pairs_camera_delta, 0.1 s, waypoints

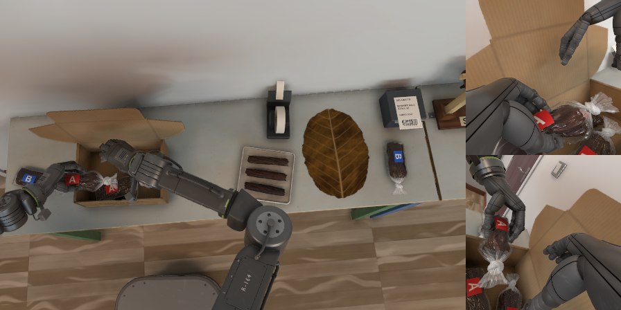R -308 22 1065, -24 18 95, -80 -59 -9, 81, tips 12 -9 104, 18 88 105, 3 88 106, -10 88 102, -23 87 86. L -422 61 1102, 56 9 82, -12 99 -3, 30, tips 13 -12 105, 18 -57 106, 3 -53 106, -11 -49 103, -24 -49 92. Base. Camera 1231, -1 -26 -96

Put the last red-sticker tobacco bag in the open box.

R: position x=+25 y=-15 z=-16 rotation rx=+9.1 ry=+0.3 rz=-13.3 thumb thumb_x=+0 thumb_y=-1 thumb_z=+0 index index_x=+0 index_y=+0 index_z=+0 middle middle_x=+0 middle_y=+0 middle_z=+0 ring ring_x=+0 ring_y=+1 ring_z=-1 little little_x=+0 little_y=-1 little_z=+0 | L: position x=+57 y=-23 z=+55 rotation rx=+1.0 ry=+1.6 rz=+3.2 grip=-16 thumb thumb_x=-1 thumb_y=-10 thumb_z=-1 index index_x=-1 index_y=+6 index_z=-1 middle middle_x=+0 middle_y=+2 middle_z=-1 ring ring_x=+1 ring_y=+2 ring_z=+0 little little_x=+0 little_y=+1 little_z=+0 | base forward=+0 left=+0 turn_left=+0.0
